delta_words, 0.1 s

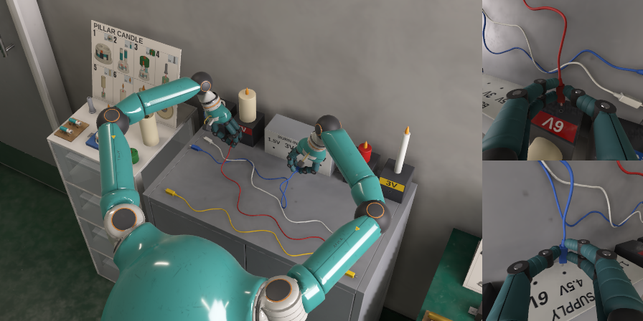R 140 1366 1259, -30 93 21, -80 -36 47, 5, tips 0 -11 144, 12 11 146, -12 12 146. L -74 1363 1382, 35 92 -16, -82 38 43, 5, tips 0 9 144, 12 -13 146, -12 -14 146. Base. Camera 1424, -2 72 69, 100 3 0

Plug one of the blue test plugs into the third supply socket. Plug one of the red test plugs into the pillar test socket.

R right 2 down 6 away 9 tipaway 2 ccw 6 close 5t500526484i500479489m500478489 L right 5 down 6 away 8 tipaway 1 cw 6 tipright 2 close 5t500481490i500516493m500516493 B500500500
